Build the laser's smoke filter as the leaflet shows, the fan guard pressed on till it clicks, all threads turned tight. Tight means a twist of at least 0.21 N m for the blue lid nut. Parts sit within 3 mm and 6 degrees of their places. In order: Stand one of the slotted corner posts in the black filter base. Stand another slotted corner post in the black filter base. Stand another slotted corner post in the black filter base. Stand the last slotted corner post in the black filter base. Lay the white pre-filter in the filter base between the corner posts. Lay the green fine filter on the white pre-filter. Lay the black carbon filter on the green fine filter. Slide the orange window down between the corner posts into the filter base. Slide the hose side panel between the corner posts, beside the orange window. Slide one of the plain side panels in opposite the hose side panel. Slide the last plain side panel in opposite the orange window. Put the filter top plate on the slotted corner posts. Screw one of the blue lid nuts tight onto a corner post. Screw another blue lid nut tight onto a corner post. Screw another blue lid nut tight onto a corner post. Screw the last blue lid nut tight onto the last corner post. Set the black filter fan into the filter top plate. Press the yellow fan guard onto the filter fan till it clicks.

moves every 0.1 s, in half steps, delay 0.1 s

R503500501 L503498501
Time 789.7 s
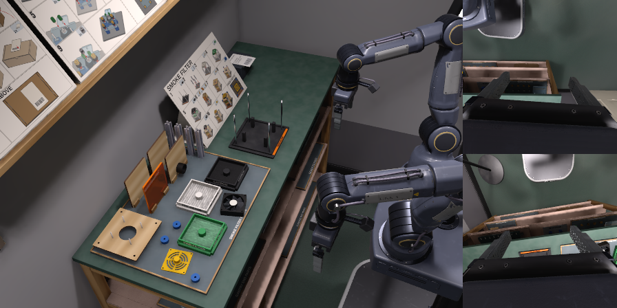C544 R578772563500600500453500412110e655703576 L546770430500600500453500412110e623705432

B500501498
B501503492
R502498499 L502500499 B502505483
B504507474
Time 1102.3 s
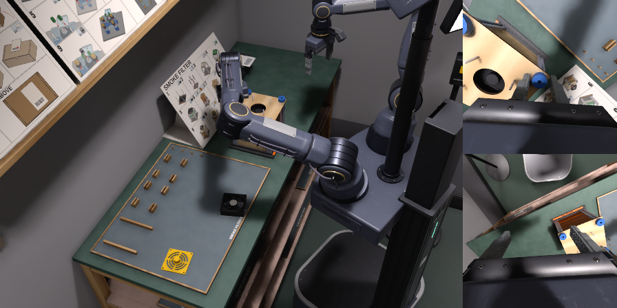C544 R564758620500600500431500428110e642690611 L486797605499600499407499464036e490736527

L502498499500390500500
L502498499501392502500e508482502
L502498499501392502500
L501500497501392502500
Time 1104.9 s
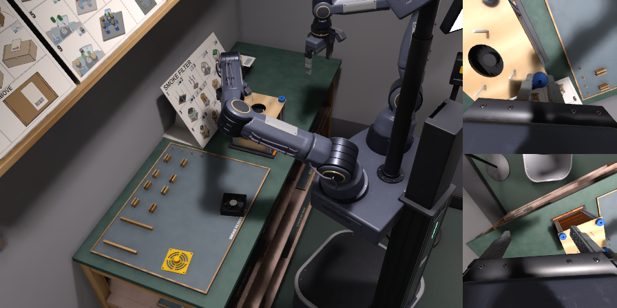C544 R564758620500600500431500428110e642689611 L486797605499600500407499463025e490737527

L501500497497612499500
L501500497497614499500e492524502
L501500497497614499500
L501500497497614499500e493520504
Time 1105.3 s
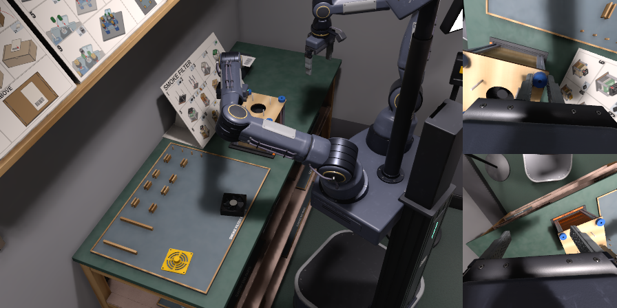C544 R565758620500600500431500428110e642690611 L486797605499600500414499552025e488741527

L501500497497614499500
L501500497497614499500e494520506
L499500498497612499500
L499500498497588499500e497516506
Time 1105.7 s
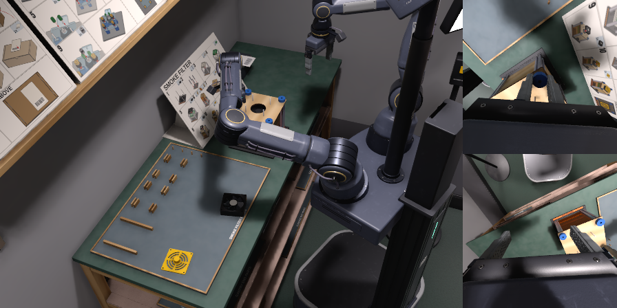C544 R565758620500600500431500428110e642690611 L486797605499600500470500596025e487745527

L499500498497566499500
L499500498497558499500
L499500498497556499500e498510508
L499500498498556501500
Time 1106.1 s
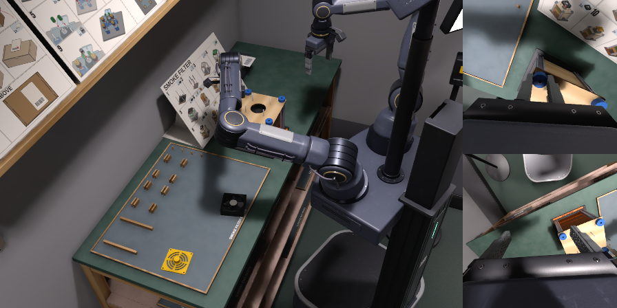C544 R565758620500600500431500428110e642690611 L486797605500600500516500599025e486747527

L499500498498554501500
L500500500498554501500e499508507
L500500500498554501500
L500500500498556501500
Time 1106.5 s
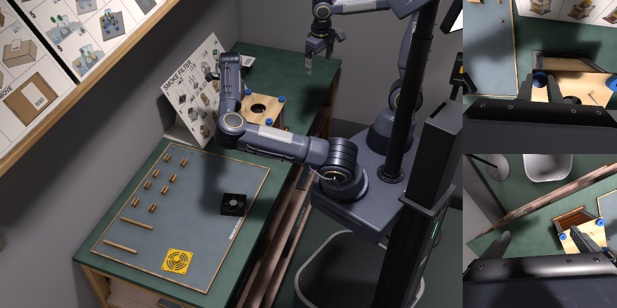C544 R564759620500600500431500428110e642690611 L486797605500600500552500586025e486748527

L500500500498554501500e498508505
L500500500498540501500
L502498499500490500500
hold
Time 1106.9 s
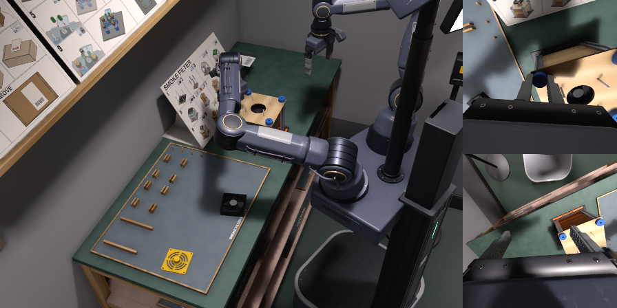C544 R564759620500600500431500428110e642690611 L486797605500600500566500575025e486749527

hold
hold
hold
L502498499500506500500
L502498499500514500500
